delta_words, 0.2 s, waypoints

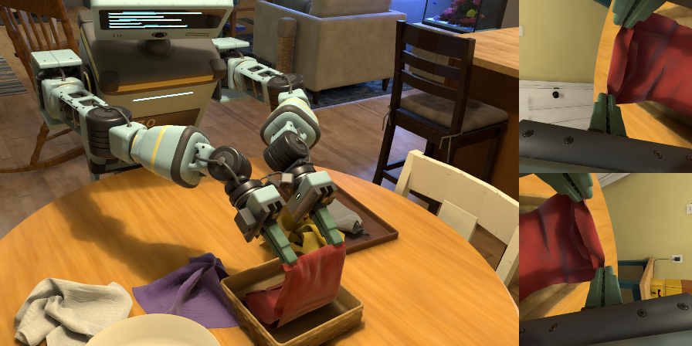R 78 549 726, 54 48 -69, 27 -87 -40, 2. L 167 551 789, 44 49 -75, -28 87 41, 2. Base. Camera 717, 2 47 88, 100 -5 0

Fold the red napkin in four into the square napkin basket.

R right 6 down 20 near 9 tipnear 3 tipright 2 open 1 L right 6 down 20 near 9 tipnear 3 tipright 2 open 1 B500500500
